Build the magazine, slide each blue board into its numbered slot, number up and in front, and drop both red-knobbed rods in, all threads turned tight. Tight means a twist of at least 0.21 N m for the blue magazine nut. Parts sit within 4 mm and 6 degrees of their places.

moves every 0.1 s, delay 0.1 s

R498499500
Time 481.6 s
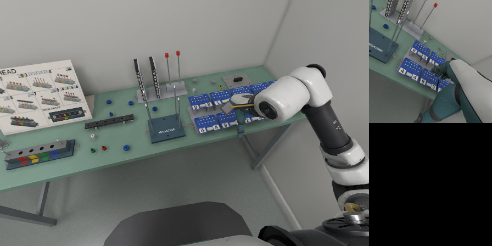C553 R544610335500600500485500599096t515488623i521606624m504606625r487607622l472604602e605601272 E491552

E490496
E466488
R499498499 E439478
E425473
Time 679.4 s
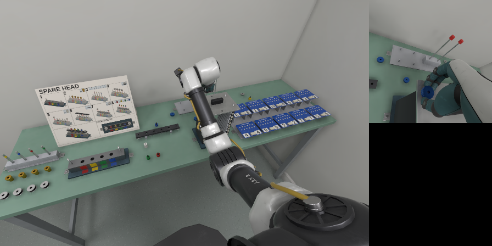C546 R522618403499600500531500595020t516529624i524564626m506565625r490542557l478541551e529609313 E472545

R500498498500553499500
R499498498500550499500
R500498498500542499500
R500498498500530500500
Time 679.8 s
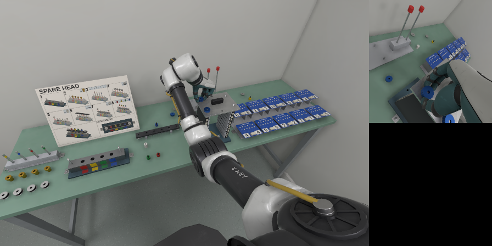C546 R522618403500600500585500552020t516529624i524564626m506564625r490543556l478542551e517599318 E472545

R500497498500515500500
hold
hold
R500498498500496500500t501513497i499492498m500495499
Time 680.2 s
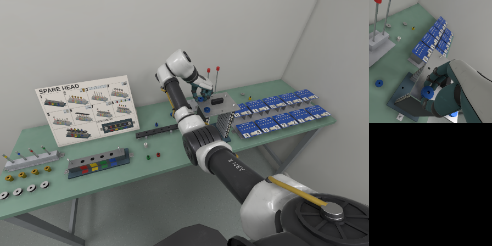C546 R522618403500600500594500535020t516529624i524564626m506564625r490543556l478542551e516595320 E472545

R500498498500491500500t500505499i499497499m500498499
R500498498500481500500t500499500i500501500m500501500
R500498498500471500500t500497500i500503500m500503500
R500498498500458500500t499496500i500504500m500505500
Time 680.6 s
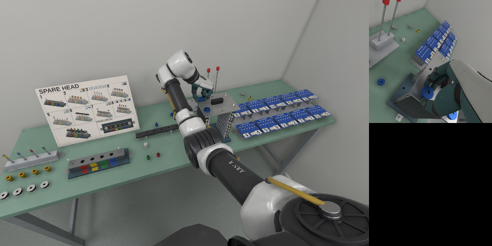C546 R522618403500600500586500550023t516527625i524566626m506565625r490543556l478542551e519601317 E472545

R500498499500448500500t499495500i500506500m500506500r500500503l500499503
R500498499500442500500t499497500i499505500m500504500r500499504
R499498499501441500500i499502500r500498507l501498506
R499498498501440501500l501499503
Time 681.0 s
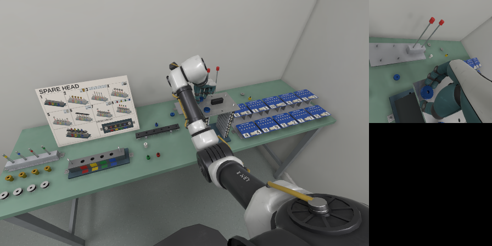C546 R522618403500600499533501594034t515523625i524572626m506571625r490542559l478541553e532610313 E472545

R499498498500440501500r499500504
R499497498500440500500r500500502l500500502
R499498499500441500500r500500502
R499497499500441501500
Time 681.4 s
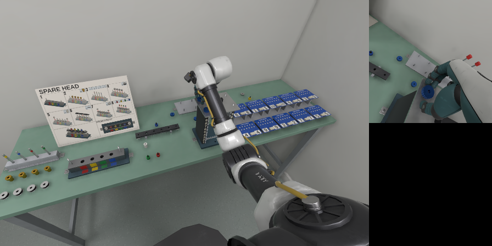C546 R521618403501600500453501588034t515522625i523571626m506571625r490541564l478540557e550607316 E472545

R500497499499444502500r500500502l500500502
R500497499500448502500
R499497499500453501500
R499497499500458500500l501499501
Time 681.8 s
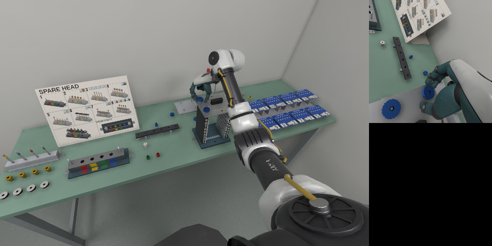C546 R521618403500600500406500533034t515522625i523571626m506571625r490541566l478540559e550594325 E472545

R499497498500465500500r500499500
R499498498500473500500
R500498497500480500500
R500497497501488500500
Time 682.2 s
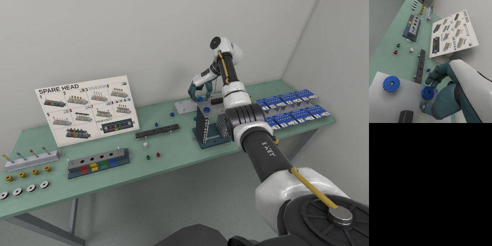C546 R521618404500600499401500489034t515522625i523571626m506571625r490540566l479539560e541577332 E472545

hold
R500498497
hold
hold
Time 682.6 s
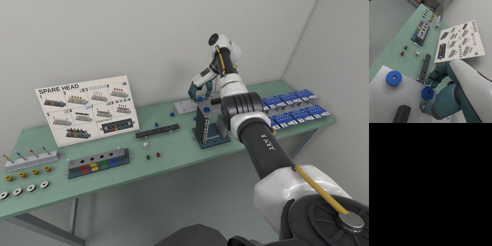C546 R521618403500600500402500482034t515522625i523571626m506571625r490540566l479539560e541576332 E472545

Rt500504500i500495500m500497501
R499498497500501500500t500506500i500494500m500496501
Ri500494500m500495500
R500498497500502500500t500505500i500494500m500494500
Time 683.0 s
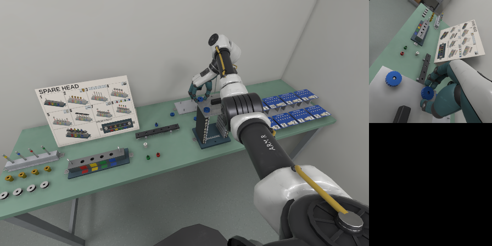C546 R521618403500600500402500483025t515527625i524566626m506567626r490540566l479539560e541576332 E472545

Rt500500499m500494500
R500498498500503500500t500501499i500498499m500499499
R500498498500511500500t501507498i499496498m500498498r500500499l500500499
R501499498500520500500t501514497i499494498m500496498r500500497l500500498
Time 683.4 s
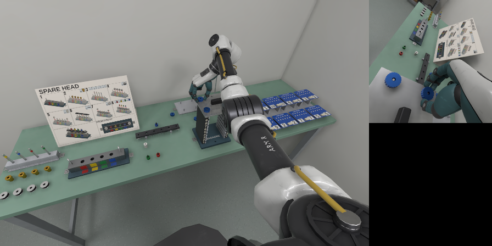C546 R521618403500600500401500489023t515526624i524564626m506565625r490540566l479539560e543580331 E472545

R501499497500530500500t501517496i499492498m500494498l501500497
R500498497500537500500t502515496r500500497
R499498498500542500500i499491497m499493497r500500497l501501497
R499498498500547500500r500500497
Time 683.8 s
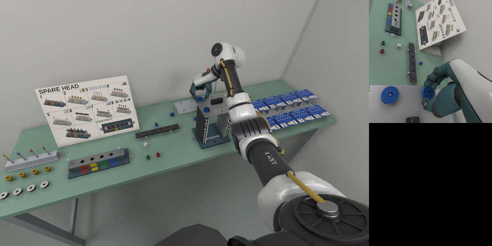C546 R521618403500600500407500536020t514529624i524564626m507565625r490540563l479539556e552596323 E472545

R499498498500550500500r500500497l500500498
R499498498500553500500t504513497r500500497l500500498
R500498498500553500500
R500498498500553500500r500501497l500501498
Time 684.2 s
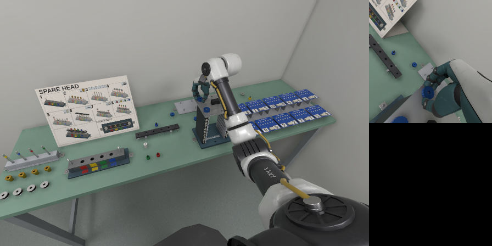C546 R521618403500600500452500588020t515529624i525564625m506565625r490540559l479539554e550608315 E472545

R500498498500553500500
R499498498500553500500
R499498498499552499500r499501499l500501499
R499498498499553499500
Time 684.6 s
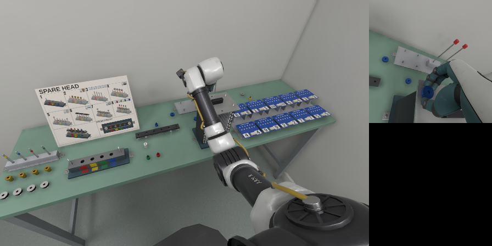C546 R522618403499600500521500598020t516529624i525564625m506565625r490541557l479540552e534611312 E472545

R499498498499553499500
R500498498499553499500i497490497m500494498r500501499l500501499
R500498498500549499500
R500498498500542499500
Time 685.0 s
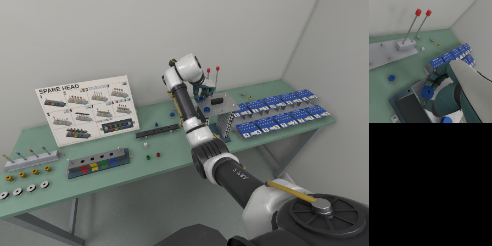C546 R522618403499600500580501560020t516529624i524564625m506564625r490542556l478542551e519602316 E472545

R500498498500529499500
R500498498500515500500
R500498498500505500500t500514496r500501500
hold
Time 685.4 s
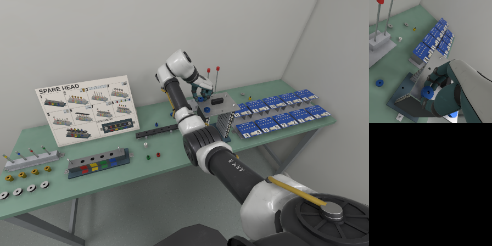C546 R522618403500600500593500536021t516528624i524564625m506564625r490542556l478542551e516596319 E472545

hold
R500498498500496500500t500512497i499492498m500496499
R500498498500490500500t500505499i500497500m500498500
R500498498500481500500t500499500i500501500m500501500
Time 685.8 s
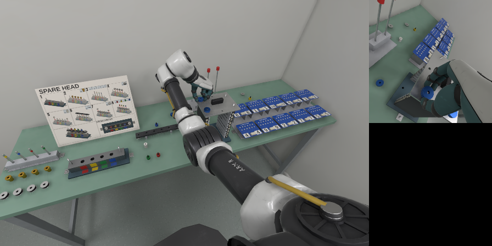C546 R522618403500600500591500541021t516528625i524565626m506564625r490543556l478542551e517597319 E472545

R500498498500471500500t500497500i500503500m500503500
R500499498500459500500t500495500i499504500m500505500
R500498498500448500500t499495500i500505500m500506500r500498503l500499503
R500498499501442500500t499497500m500504500r500497504
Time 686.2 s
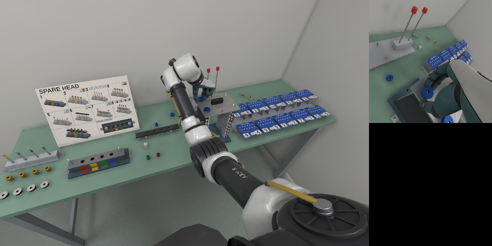C546 R522618403500600499559501581030t516524625i523569626m506569625r490542557l478542551e524607314 E472545

R499497499501440500500r500498506l501498506
R499498499500441501500l500499503
R499497499500441501500l500500503
R499497499500442501500r500500502l500500502
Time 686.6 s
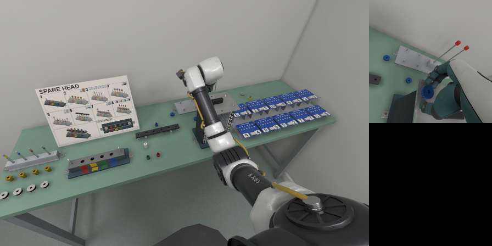C546 R521618404500600499481501598034t515522625i524571626m506571625r490540562l478540556e543610314 E472545

R499498498500441501500r500500502
R499498498500441501500r500500502
R500497499500444501500r500500502l501500501
R500496499500449501500r500500502
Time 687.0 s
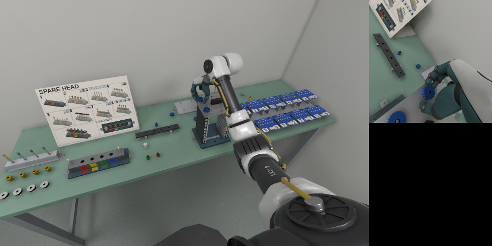C546 R521618403501600500417501555034t515522625i524571626m506571625r490540565l478540558e553601320 E472545

R500497499500454501500
R499498499500459501500l500499501
R499498498500465500500
R499497498500473500500
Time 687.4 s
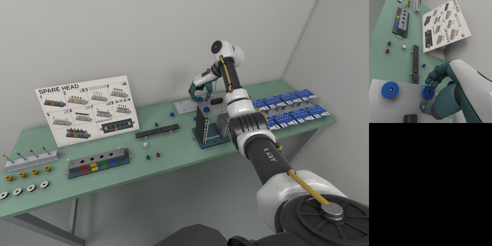C546 R521618403500600499400500501034t515522625i524571626m506571625r490540566l479539559e545585329 E472545

R500497497501480500500
R500497497501488500500
R500498497
hold
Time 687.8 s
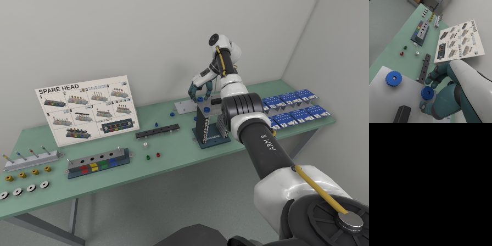C546 R521618403500600500402500482034t515522625i524571626m506571625r490540566l479539560e541575333 E472545

hold
Rt500506500i500493500m500496501
R499498497500501500500
Rt500506500i500493500m500495500
R500498497500502500500t499500500i500493500m500494500
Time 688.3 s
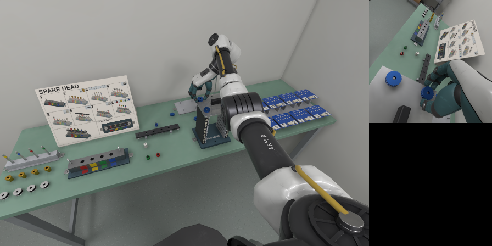C546 R521618403500600500402500483024t515527625i524565626m506567626r490540566l479539560e541576332 E472545

Ri500498499m500494499
R500499498500503500500t500502499i499497499m500499499
R501499498500511500500t501509498i499495498m500498498r500500499
R501499498500520500500t501514497i499493498m500497498r500500497l501500497
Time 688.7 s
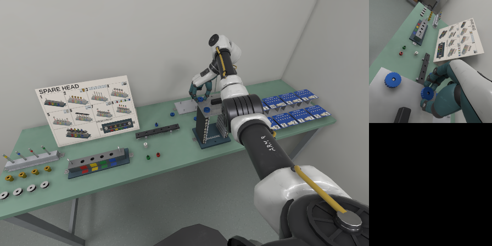C546 R521618404500600499401500489023t515526624i524564626m506564625r490540566l479539560e543579331 E472545

R501498497500530500500i499492498m500496499
R500498497500537500500t502513497i498491498m500494498r500500497
R500498498500542500500t503513496m500493497r500500497l501500497
R499498498500547500500t503514496i498490497m500492497r500500497
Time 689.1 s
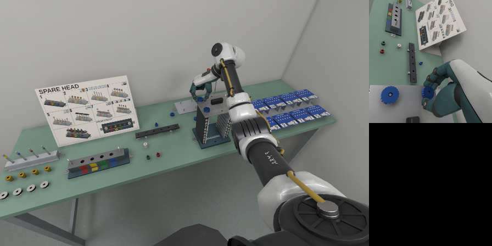C546 R521618403500600499407500536020t514529624i524564626m506565625r490540562l479539556e552596323 E472545

R499498498500551500500r500500497
R499498498500553500500r500500497l500500498
R500498498500553500500l500500498
R500498498500553500500
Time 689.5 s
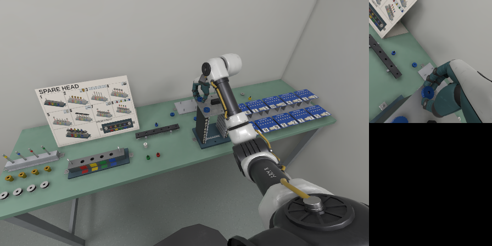C546 R521618403499600500452500587020t514529624i525564626m506565625r491540559l479539553e550608315 E472545

R500498498500553499500t503514496r500501498l500501499
R500498498500552499500
R500498498499553499500
R500498498499553499500i498489497r499501499l500501499
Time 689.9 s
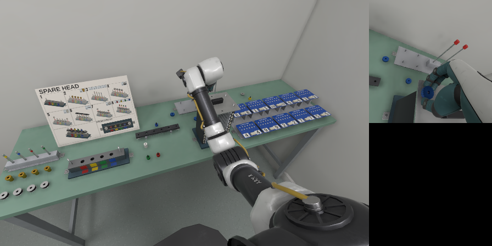C546 R522618403499600500522500598020t515529624i525564626m506564625r491540557l479540552e534611312 E472545

R500498498499553499500
R500498498500552499500
R500498498500549499500m500494498r500502499l500501499
R500498498500541499500
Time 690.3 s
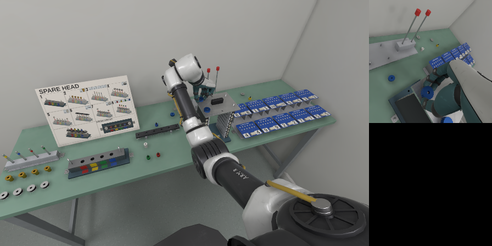C546 R522618403499600500580500560020t516528624i525563626m506564625r490541556l478541551e520602316 E472545

R500498498500529499500
R500498497500515500500
hold
hold
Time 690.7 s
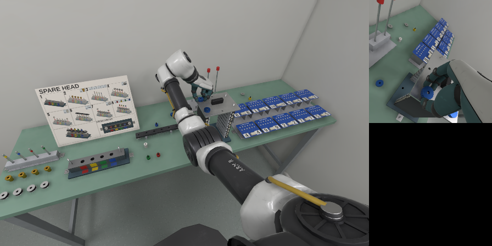C546 R522618403500600500593500536020t516528624i525563626m506564625r490543556l478542551e516596319 E472545

R500498498500496500500t502512497i498491497m500495498
R500498498500491500500t501505499i499496499m500498499
R500498498500481500500t500499500i500501500m500501500
R500498498500471500500t499497500i500503500m500503500
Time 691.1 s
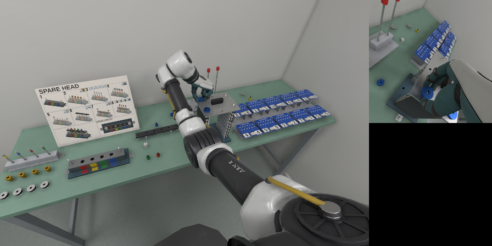C546 R522618403500600500588500547022t517527625i525564626m506564625r490543556l478542551e517599318 E472545

R499498498500457500500t499496500i500505500m500505500
R499498499500447500500t499494500i499508499m500507500r500500503l500499503
R500498499500443500500t499497500i499506499m500504500r500499504
R500498499500441500500t499499500i499503499r500498507l501498506
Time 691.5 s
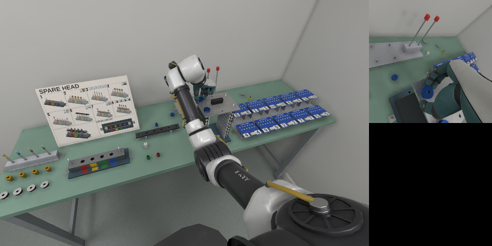C546 R522618403500600499541500591034t516522625i524572625m506571625r490542558l478541553e528609313 E472545

R500498499501440501500i499499500l500499504
R499497499501440501500r500500504l500500503
R499497498500441501500r500500502l500500502
R499497498500442501500r500500502
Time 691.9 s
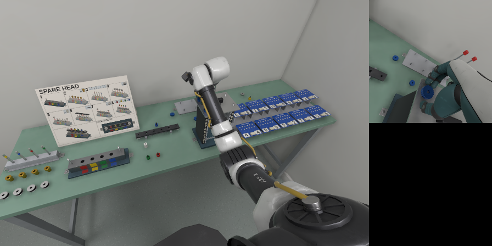C546 R521618403501600500462501593033t515522625i524571625m506571625r490541564l478540557e547609314 E472545

R499497499500442501500
R499497499500444501500r500500502l501500501
R499497499500448501500r500499501
R500498499500454501500
